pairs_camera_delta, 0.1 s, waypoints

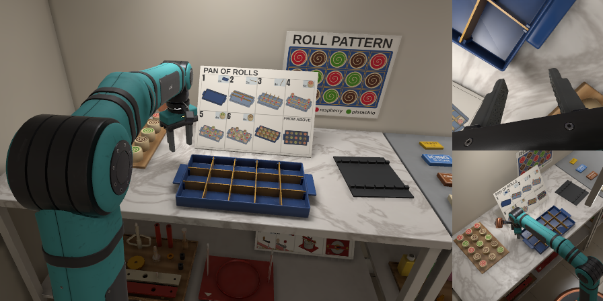R -145 -20 1009, -2 85 52, -74 34 -58, 55. Base. Camera 599, 2 -85 -52

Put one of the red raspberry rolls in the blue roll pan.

position x=-60 y=-22 z=+34 rotation rx=+0.5 ry=-16.2 rz=-9.4 | base forward=+0 left=+0 turn_left=+0.0
